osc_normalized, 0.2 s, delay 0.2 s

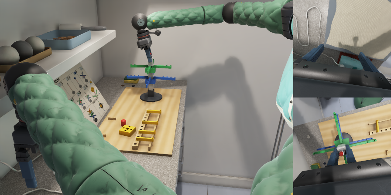R 672 -651 244, -26 1 -97, 4 100 0, 23. L 808 302 244, 0 0 -100, 0 100 0, 110. Base. Camera 488 787 642, 13 -91 -40, -99 -14 -2

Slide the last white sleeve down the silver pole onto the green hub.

[-0.003, 0.002, -0.011, 0.000, 0.000, 0.000, 1.00, 0.000, 0.000, 0.000, 0.000, 0.000, 0.000, -1.00, 0.000, 0.000, 0.000]
